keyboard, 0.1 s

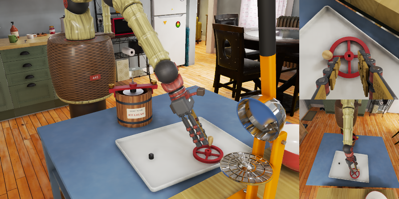R 178 509 845, 46 87 -16, -34 1 -94, 37. Base. Camera 1435, -1 38 92, 100 3 0

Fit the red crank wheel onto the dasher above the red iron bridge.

> f2
